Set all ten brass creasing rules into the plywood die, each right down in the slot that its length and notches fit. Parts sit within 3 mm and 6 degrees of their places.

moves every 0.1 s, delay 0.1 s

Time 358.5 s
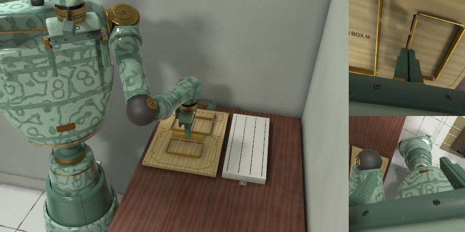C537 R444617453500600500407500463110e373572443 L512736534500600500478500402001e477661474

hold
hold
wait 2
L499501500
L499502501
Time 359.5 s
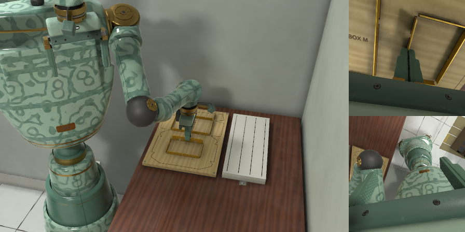C537 R444617453500600500407500463110e373572443 L513739534500600500478500403001e477663475

L499506500499500500500
L500507500
L500507500
L499508500
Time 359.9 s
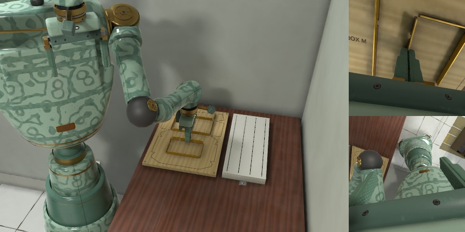C537 R444617453500600500407500463110e373572443 L513740534500600499478499403001e477663476

L499509500
L499509500
L500510500
L500512500
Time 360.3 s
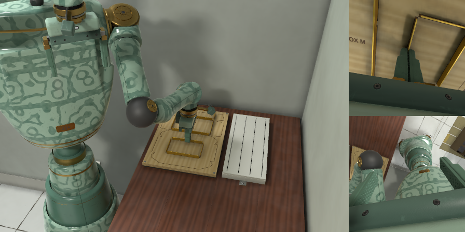C537 R444617452500600500407500463110e373572443 L513741534500600499478499402001e477664476

L500515500
L500516500
L502501500
hold
hold
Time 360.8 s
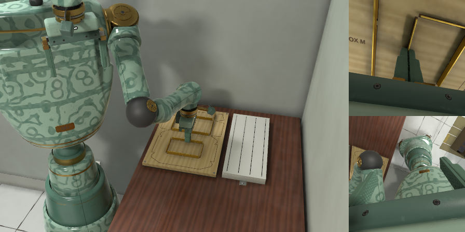C537 R444617452500600500407500463110e373572443 L513741534500600499478499403001e477664476

hold
L501501501
L500500500
hold
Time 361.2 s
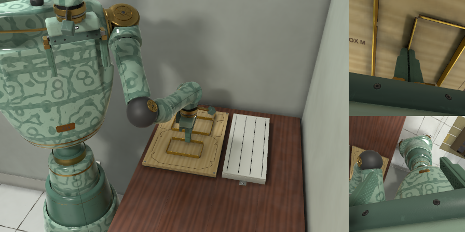C537 R444617453500600500407500463110e373572443 L513741534500600499478499403001e477664476

hold
hold
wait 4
L500500500500500500513
hold
